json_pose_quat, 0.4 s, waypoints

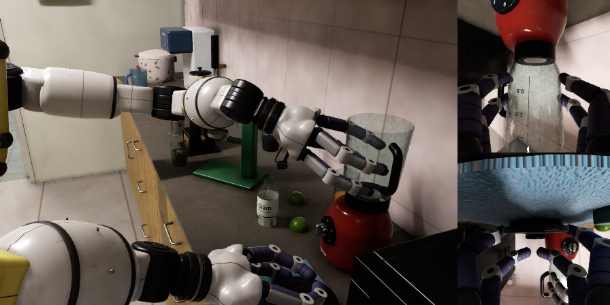R 951 -36 53, 83 41 -39, -44 90 1, 138, tips 29 -77 234, 29 87 234, -29 19 226, -29 -19 226. L 1082 185 252, 92 -15 -36, 16 99 0, 115, tips 30 72 235, 29 -69 234, -29 -70 234, -29 75 234. Camera 890 -661 627, -15 91 -40, 99 17 1
{"right": {"position": [0.951, -0.036, 0.053], "rotation": [0.539, -0.186, 0.811, 0.127], "gripper": 0.138, "thumb": [0.029, -0.077, 0.234], "index": [0.029, 0.087, 0.234], "middle": [-0.029, 0.019, 0.226], "ring": [-0.029, -0.019, 0.226]}, "left": {"position": [1.082, 0.185, 0.252], "rotation": [0.564, 0.065, 0.822, -0.044], "gripper": 0.115, "thumb": [0.030, 0.072, 0.235], "index": [0.029, -0.069, 0.234], "middle": [-0.029, -0.070, 0.234], "ring": [-0.029, 0.075, 0.234]}}

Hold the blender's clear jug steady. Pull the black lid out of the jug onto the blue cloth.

{"right": {"position": [0.952, -0.037, 0.053], "rotation": [0.539, -0.187, 0.812, 0.125], "gripper": 0.161, "thumb": [0.029, -0.093, 0.234], "index": [0.029, 0.102, 0.234], "middle": [-0.029, 0.051, 0.231], "ring": [-0.029, -0.051, 0.231]}, "left": {"rotation": [0.566, 0.065, 0.821, -0.044], "gripper": 0.101, "thumb": [0.030, 0.047, 0.232], "index": [0.029, -0.029, 0.228], "middle": [-0.029, -0.030, 0.229], "ring": [-0.029, 0.032, 0.229]}}
